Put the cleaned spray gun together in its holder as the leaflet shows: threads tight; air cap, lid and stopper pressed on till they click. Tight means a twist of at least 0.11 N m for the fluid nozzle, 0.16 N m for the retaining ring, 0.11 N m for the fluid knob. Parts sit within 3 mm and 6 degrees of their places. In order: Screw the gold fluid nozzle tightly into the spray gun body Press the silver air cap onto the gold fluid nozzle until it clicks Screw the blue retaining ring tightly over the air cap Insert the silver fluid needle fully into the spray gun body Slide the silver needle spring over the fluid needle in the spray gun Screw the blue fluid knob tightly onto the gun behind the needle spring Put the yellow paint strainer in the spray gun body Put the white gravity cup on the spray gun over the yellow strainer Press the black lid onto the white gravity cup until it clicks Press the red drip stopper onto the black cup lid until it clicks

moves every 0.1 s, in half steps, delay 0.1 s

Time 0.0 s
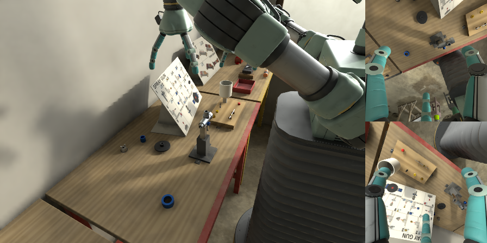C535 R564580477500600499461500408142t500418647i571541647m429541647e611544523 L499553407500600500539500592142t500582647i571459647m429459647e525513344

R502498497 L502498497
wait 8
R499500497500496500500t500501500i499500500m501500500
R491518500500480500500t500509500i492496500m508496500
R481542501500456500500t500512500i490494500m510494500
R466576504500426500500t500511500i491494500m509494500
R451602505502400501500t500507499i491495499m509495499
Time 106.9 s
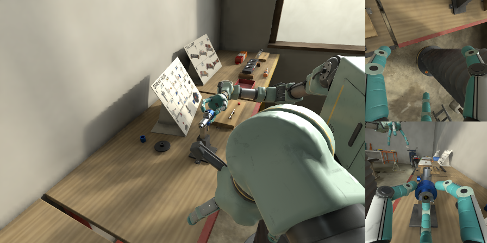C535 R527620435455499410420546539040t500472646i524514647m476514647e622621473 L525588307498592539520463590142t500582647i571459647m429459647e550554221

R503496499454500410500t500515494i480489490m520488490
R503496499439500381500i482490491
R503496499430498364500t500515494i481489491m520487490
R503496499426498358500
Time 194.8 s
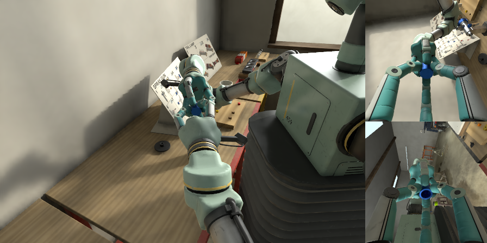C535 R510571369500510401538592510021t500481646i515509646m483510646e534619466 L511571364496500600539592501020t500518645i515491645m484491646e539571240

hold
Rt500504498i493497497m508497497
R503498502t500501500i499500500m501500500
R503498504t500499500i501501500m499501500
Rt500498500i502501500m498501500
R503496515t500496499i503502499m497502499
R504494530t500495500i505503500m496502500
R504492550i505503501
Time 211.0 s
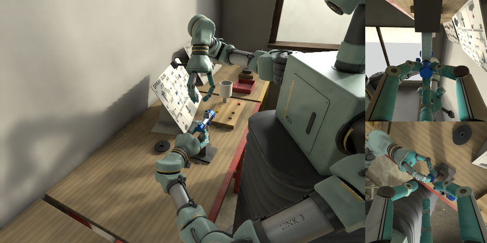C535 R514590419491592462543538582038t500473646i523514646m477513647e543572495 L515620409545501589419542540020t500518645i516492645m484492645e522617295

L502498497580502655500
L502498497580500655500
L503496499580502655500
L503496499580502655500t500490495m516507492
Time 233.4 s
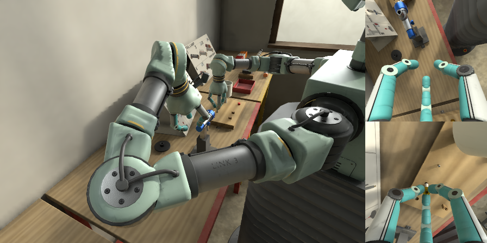C535 R544645493500600500589500454009t500488645i511506645m489506645e614589492 L507590380519592534593495463035t500526647i522487647m478488647e483564296

hold
hold
R502470497500506500500
R500442488500510500500
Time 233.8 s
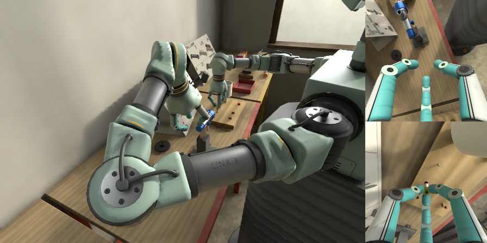C535 R544644493500600500589500454009t500488645i511506645m489506645e614588492 L506590380519592534593495463035t500526647i522487647m478488647e483564296

R490408460500518500500
R478390428500522500500
R468386395500526500500
R462388375500528500500e432436482
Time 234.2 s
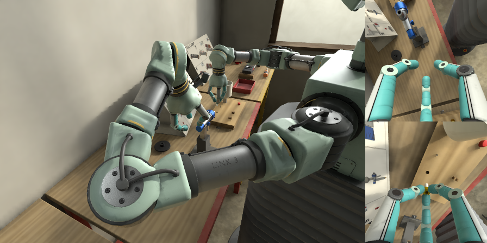C535 R542632488500600500584500446009t500488645i511506645m489506645e613583493 L507590380519592534593495463035t500526647i522487647m478488647e483564296

R460396363500528500500e421436474
R459402357500528500500e417436467
R458406355500528500500e411434459
R456408354500530500500
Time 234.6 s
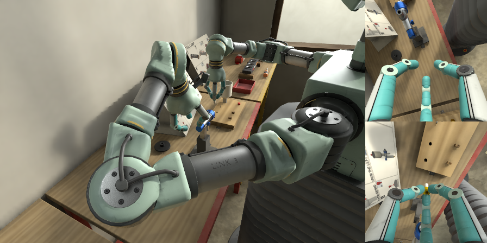C535 R536616468500600500576500435009t500488645i511506645m489506645e603574490 L506590379519592534593495463035t500526647i522487647m478488647e482564296

R457410352500530500500e404430439
R457412352498530499500e403434432 Le499502502
R456414349498528499500i489495494m511495494
R458418355498528499500
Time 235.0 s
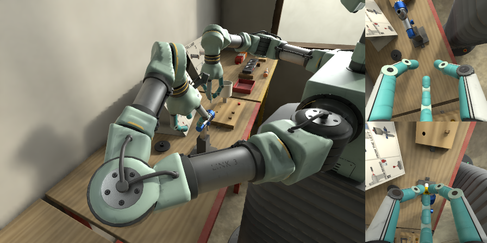C535 R529604446500600500565500424009t500488645i511506645m489506645e589564482 L506591379519592534593495463035t500526647i522487647m478488647e482564296

R464444376499524502500
R476476404500520500500e442476440
R487494442
hold
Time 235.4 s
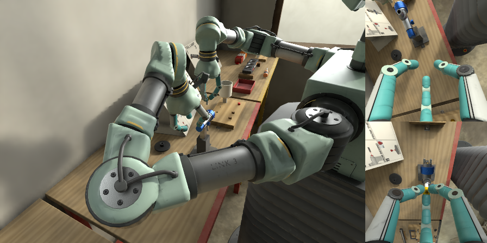C535 R523595428500600500555500416009t500488645i511507645m489507645e577556470 L506590379519592534593495463035t500526647i522487647m478488647e482564296

hold
R502498497
R502498497499500502500
hold
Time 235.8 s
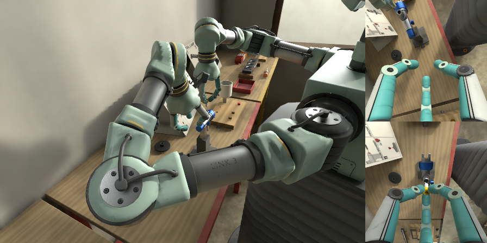C535 R522596425500600500553500415009t500488645i511507645m489507645e575556468 L507590380519592534593495463035t500526647i522487647m478488647e482564297

R503498499
R504500500
R503512502
R502526501
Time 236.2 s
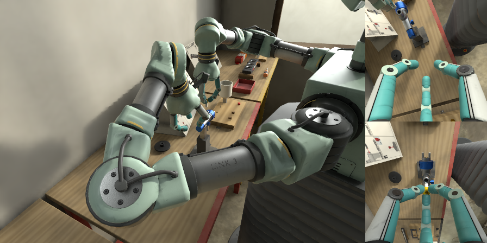C535 R522596425500600500553500415009t500488645i511507645m489507645e575556468 L506590379519592534593495463035t500526647i522487647m478488647e482564297

R502536501
R502538501
R503534499
R503530499
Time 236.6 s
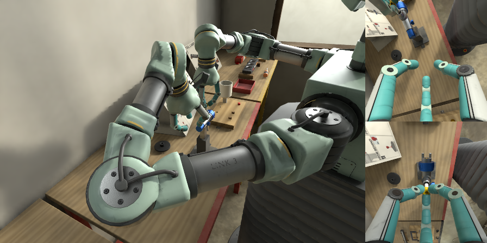C535 R522601425500600500553500415009t500488645i511507645m489507645e575559468 L506590379519592534593495463035t500526647i522487647m478488647e482564297

R503528499
R503524499
R504520500
R504516500
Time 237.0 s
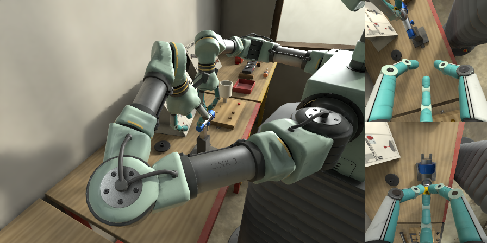C535 R522605425500600500553500415009t500488645i511507645m489507645e575563469 L506590379519592534593495463035t500526647i522487647m478488647e482564297

hold
hold
hold
R503500499t500506498i491496496m509496496
R503498499t500502499i497499499m503499499
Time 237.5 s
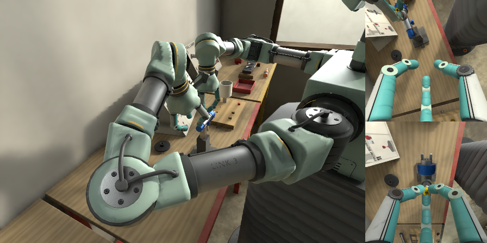C535 R522607425500600500553500415010t500488646i511507646m489507646e575564469 L506590379519592534593495463035t500526647i522487647m478488647e482564297

R503496499t500499500i501500500m499500500
R503492499t500498500i502501500m498501500
R503484499t500497500i503502500m497502500
R503472499t500496500i503502500m497502500
R504460500
R504454500t500497500i502501500m498501500
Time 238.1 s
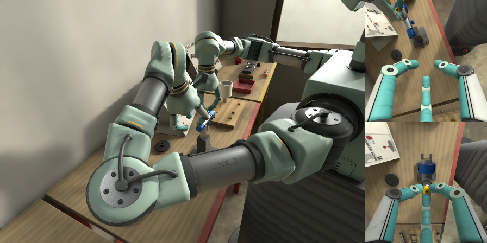C535 R522605425500600500553500415017t500484646i514509646m486508646e575563469 L506590379519592534593495463035t500526647i522487647m478488647e482564297

R504462500t500497501i502501501m498501501
Rm498501501
hold
Ri501500500
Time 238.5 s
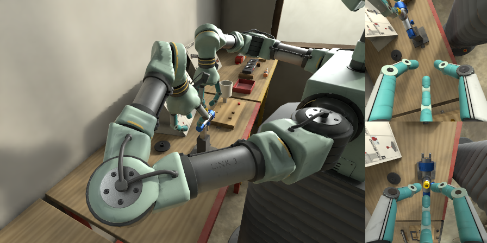C535 R522600425500600500553500415023t500480647i517510647m484509646e575558468 L506590379519592534593495463035t500526647i522487647m478488647e482564297

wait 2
R503494499 L504494500
R503482499e497490498 L504482500e499486502
R503466499e497472498 L504464500e501468503
R504444500e498452499 L503444499e499450502
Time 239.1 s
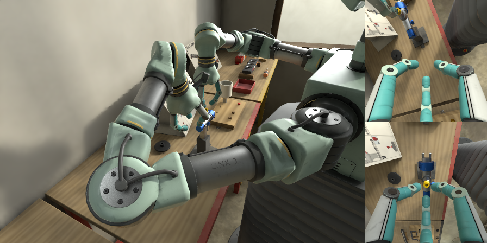C535 R522599425500600500553500415024t500480647i517510647m483510647e575558468 L507590379519592534593495463035t500526647i522487647m478488647e482563297

R504428500e499436497 L503428499e498436503
R504426500e499432497 L504426500e497436505
R504430500e499434497 L504428500e498436503
R504438500e498440499 L504436500e498442503
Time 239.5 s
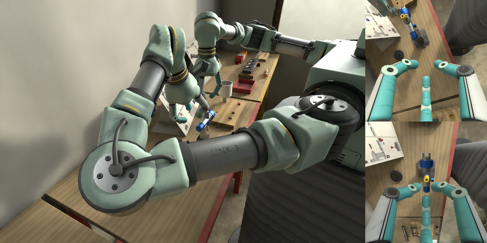C535 R522590425500600500553500415024t500480647i518510647m483510647e575550468 L506581379519592534593495463035t500526647i522487647m478488647e482555297

R503438499e498442499 L502438501e499442502
R503436499e498440499 L502436501e499440502
R503438499e498440499 L504438500e500438500
R504448500e498448499 L504448500e498444499
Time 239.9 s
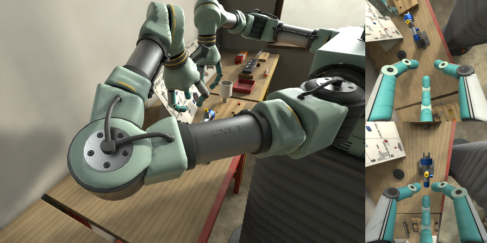C535 R522581425500600500553500415024t500480647i518510647m483510647e575540468 L506572379519592534593495463035t500526647i522487647m478488647e482546297

R504464500 L504464500e500460500
hold
hold
hold
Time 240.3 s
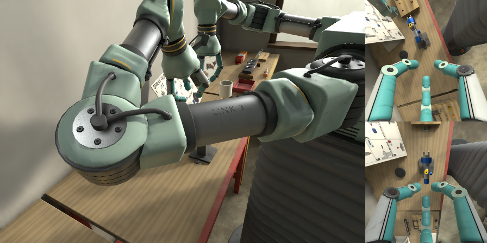C535 R522574425500600500553500415024t500480647i518510647m483510647e575533468 L506565380519592534593495463035t500526647i522487647m478488647e482539297

hold
hold
hold
R516504525500512500500t500494500i505503500m495503500
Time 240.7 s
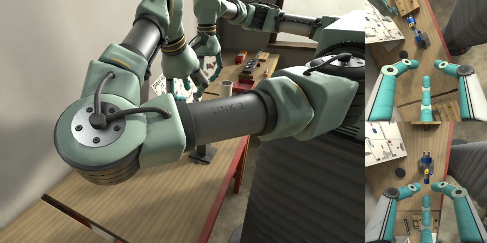C535 R522575425500600500553500415024t500480647i518510647m483510647e575533468 L506565380519592534593495463035t500526647i522487647m478488647e482539297

R529512555500526500500t500486500i512507500m487507500
R548524598500546500500t500479500i518511500m481511500
R562532631499560502500t500476500i522513500m478513500
R572536653499570502500t500482500i517510500m483510500
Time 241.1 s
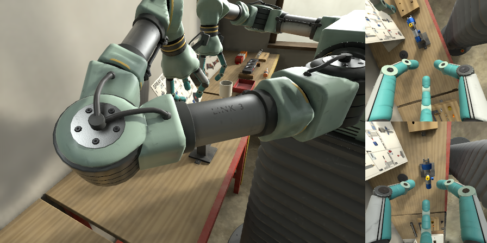C535 R525577433500600500542500409057t500462647i531518647m469518647e578535473 L506565379519592534593495463035t500526647i522487647m478488647e482539297

R576540662500574500500
R578540663500576500500e616530575
R577542661501576498500
R576542662500578500500
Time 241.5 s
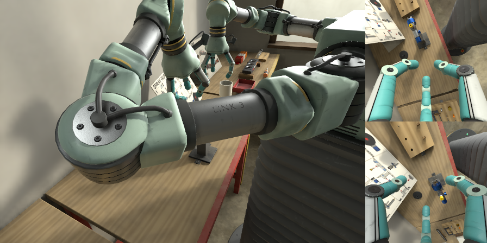C535 R536583457499600500505500400087t500449647i544526647m456526647e595541486 L506565380519592534593495463035t500526647i522487647m478488647e482539297

R576542662500578500500
R577544665500578500500
R579544666500576500500
R579548666501576498500
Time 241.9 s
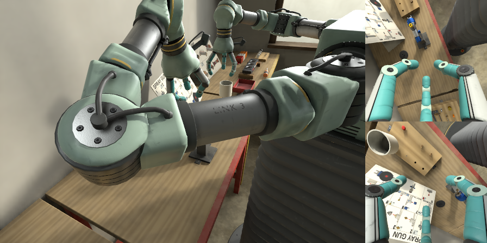C535 R546590481500600499466499406087t500449647i544526647m455526647e612546494 L506565380519592534593495463035t500526647i522487647m478488647e482539296

R578550663503576499500
R575556660501578498500
R570564649502576501500
R555574614500566500500
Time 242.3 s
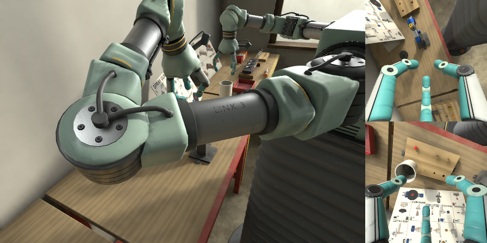C535 R557598506500600499432500426087t500449647i544526647m455526647e625550497 L506565380519592534593495463035t500526647i522487647m478488647e482539296

R538576574502552501500
R521558537503534499500
R510534515
hold
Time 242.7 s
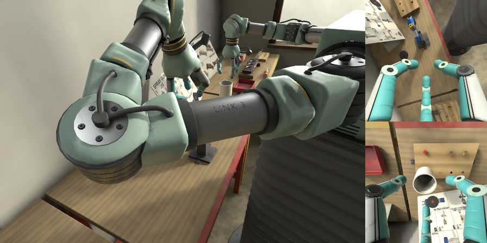C535 R562608518500600499415500447087t500449647i544526647m455526647e629556497 L507565380519592534593495463035t500526647i522487647m478488647e482539296

R503502499
hold
hold
R495516504
R485534510
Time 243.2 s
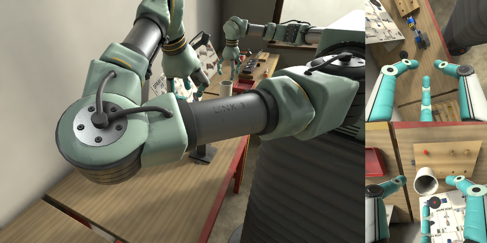C535 R562609519500600500414500449087t500449647i544526647m455526647e629558497 L506565380519592534593495463035t500526647i522487647m478488647e482539296

R480546512
R481544510
R487542507
R494542503
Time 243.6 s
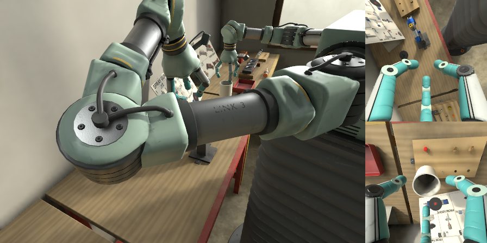C535 R560615520500600500414500449087t500449647i544526647m455526647e626560496 L506565380519592534593495463035t500526647i522487647m478488647e482539296

R500540500
R501538498
R503536499
R503532499
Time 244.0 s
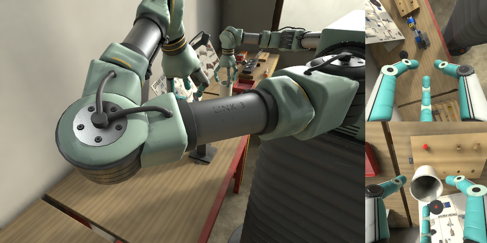C535 R559621521501600500414501449087t500449647i544526647m455526647e625564494 L506565380519592534593495463035t500526647i522487647m478488647e482539296

R503526499
R503520499
R501512498
hold
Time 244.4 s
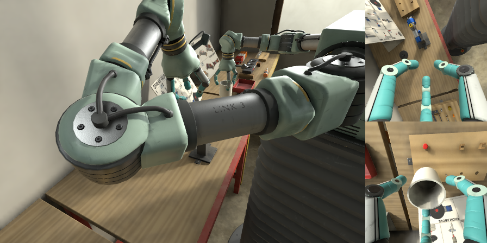C535 R559626521501600500414501449087t500449647i544526647m455526647e624566494 L506565380519592534593495463035t500526647i522487647m478488647e482539296

L504498497
hold
hold
Rt500508500i493496500m507496500
Rt500502500i497498500m503498500
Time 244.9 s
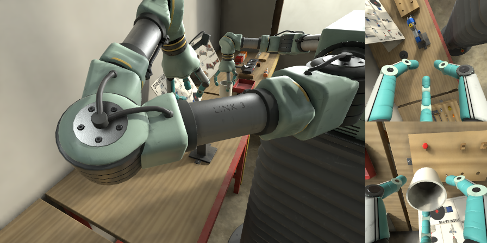C535 R559627521500600500414500449087t500449647i544526647m455526647e624567494 L507565380519592534593495463035t500526647i522487647m478488647e482539296

Rt500509498i488493498m512493498
Rt500505500i496497500m504497500
Rt500505500i496498500m504498500
Ri496498500m504498500
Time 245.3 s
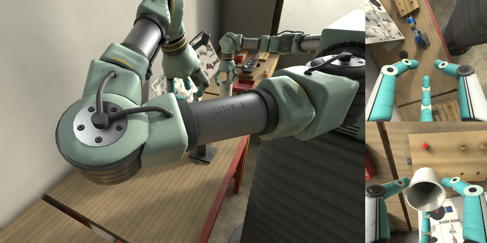C535 R559627521500600500414500449069t500457646i537521646m463521646e624567494 L507565380519592534593495463035t500526647i522487647m478488647e482539296

Rt500511497i484491496m516491496
Rt500519495i475486492m525486492
R504494497
R504488497t500515496i479488493m521488493
R504478497t500513497i482490495m518490495
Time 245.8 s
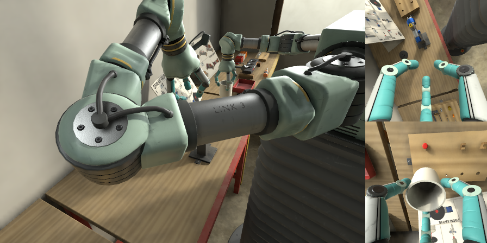C535 R559627521500600500414500449065t500459646i535520646m465520646e624567494 L507565380519592534593495463035t500526647i522487647m478488647e482539296

R503468499t500512498i483491496m517491496
R503454499t500511498i485492496m515492496
R503444499t500510498m514493496
R503446499i486493496
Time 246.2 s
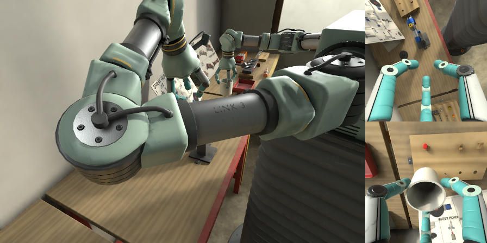C535 R559623521500600500414500449066t500458646i535520646m465520646e625565494 L507565380519592534593495463035t500526647i522487647m478488647e482539296

R503460499t500509498i486493497m513493497
hold
hold
hold
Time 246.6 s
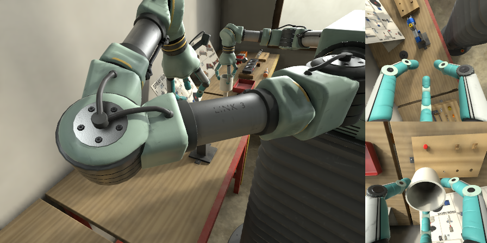C535 R559617521500600500414500449066t500458646i535520646m465520646e625561495 L507565380519592534593495463035t500526647i522487647m478488647e482539296

hold
hold
R499468493
R496438482
R481408444
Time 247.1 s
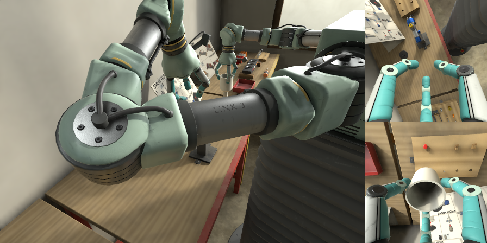C535 R559616521500600500414500449066t500458646i535520646m465520646e625561495 L507565380519592534593495463035t500526647i522487647m478488647e482539296

R465398402
R450402364
R442410343m514494497e448452494
R438420332e435452489
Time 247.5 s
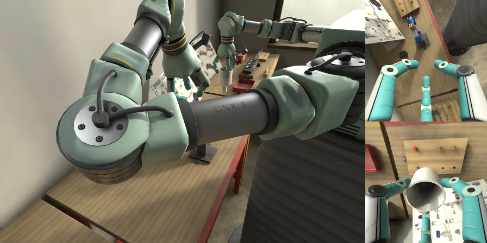C535 R554602507500600501414500449066t500458646i535520646m465520646e623554496 L507565380519592534593495463035t500526647i522487647m478488647e482539296

R437424327e423458482
R438430325e409460474
R436432324e398456465
R435434326
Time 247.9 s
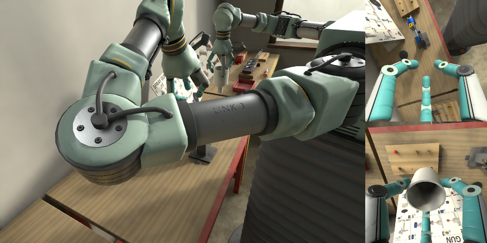C535 R544591482500600501414500449066t500458646i536520646m465520646e613548494 L506565380519592534593495463035t500526647i522487647m478488647e482539296

R436434324
R436436324
R436436324e381456426
R436440324e381454414
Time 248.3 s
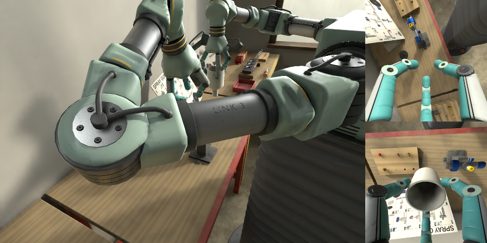C535 R534582456500600501414501449066t500458646i536520646m465520646e597541487 L506565379519592534593495463035t500526647i522487647m478488647e482539296

R438446329e384456405
R449468354i486494497
R463490387
R479500431
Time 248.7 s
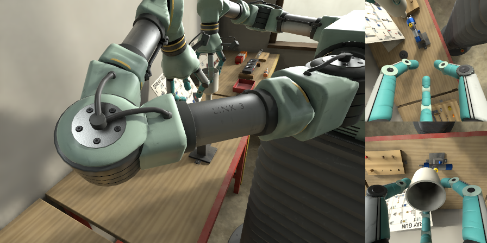C535 R524575432501600501414501449066t500458646i535520646m465520646e580535474 L506565379519592534593495463035t500526647i522487647m478488647e482539296

hold
L505496503
R502500497499500502500
R503498499
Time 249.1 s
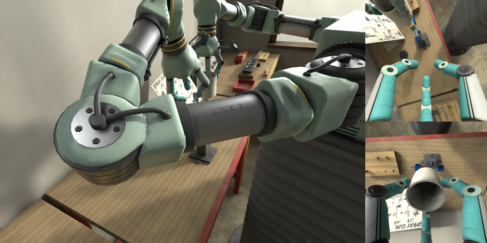C535 R522575425501600500414501449066t500459646i535521646m465520646e574535468 L506565380519592534593495463035t500526647i522487647m478488647e482539297

hold
R503498499
R503510499499500502500
R504522500
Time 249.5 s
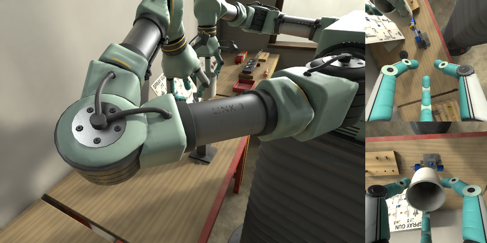C535 R522575425500600500414500449066t500459646i535521646m465520646e574535468 L506565379519592534593495463035t500526647i522487647m478488647e482539297

R506532501
R506534501
R504532500
R503528499
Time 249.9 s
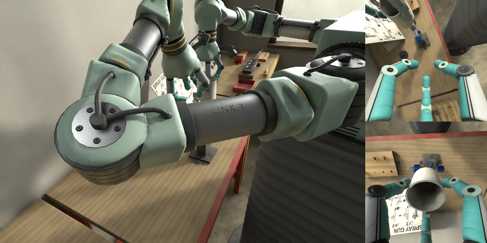C535 R522580425500600500414499449066t500459646i535521646m465520646e575539469 L506565380519592534593495463035t500526647i522487647m478488647e482539297

R503526499
R503524499
R504522500
R504520500
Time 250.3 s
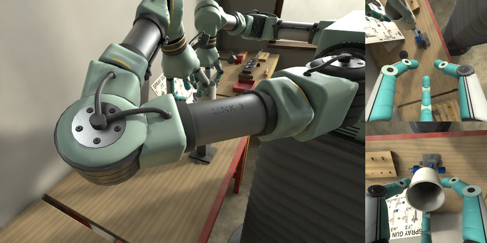C535 R522584425500600500414500449066t500459646i535521646m465520646e575542469 L506565379519592534593495463035t500526647i522487647m478488647e482539297

R504518500t500508499m514494497
R503514499
hold
Ri485495497
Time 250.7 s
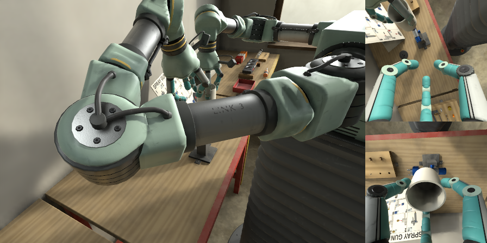C535 R522587425499600500414499449066t500458646i535521646m465520646e575544469 L506565380519592534593495463035t500526647i522487647m478488647e482539297

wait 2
R503502502t500506499i489496498m511496498
R503500502t500502500i496498500m504499500
R504498500t500499500i501500500m499500500
Rt500498500i502501500m498501500
R504496500t500497500i503502500m497502500
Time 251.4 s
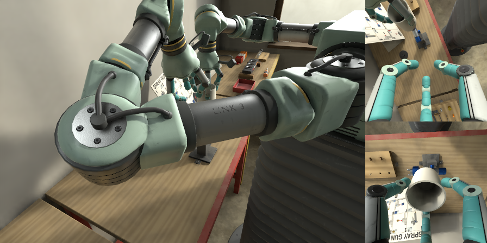C535 R522587425499600500414499449070t500457646i537521647m463521647e575544469 L506565379519592534593495463035t500526647i522487647m478488647e482539297

R504492500t500496500i503502500m497502500
R504476500t500492500i507504500m493504500
R504458500
R504440500
R504432500
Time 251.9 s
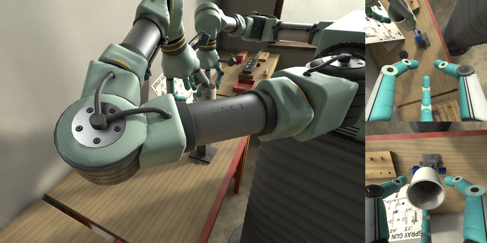C535 R522585425500600500414499449084t500449646i543525647m457525647e575543469 L506565380519592534593495463035t500526647i522487647m478488647e482539297

R503444499
R503464499
hold
hold
